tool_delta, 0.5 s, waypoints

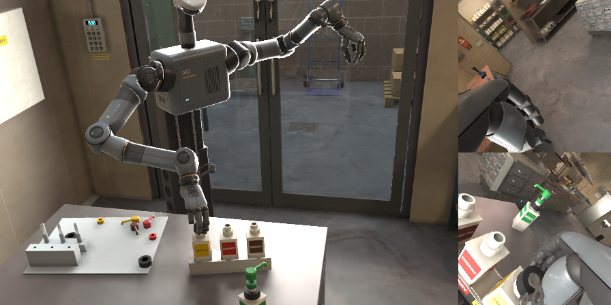R -153 866 1269, -4 99 -9, 28 -8 -96, 36, tips 17 19 124, 26 72 125, 6 71 124, -14 43 57. L 464 526 1892, 0 100 0, -87 0 49, 5, tips 17 -36 124, 24 -57 125, 6 -57 125, -13 -40 67. Base. Camera 1906, -3 43 90, 100 7 0

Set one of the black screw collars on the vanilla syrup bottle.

R497503504500500500485t502524494i499487497m500488496r500500500 L500500500500500500499t500501500i500501499m500500500r500500500 B500500500
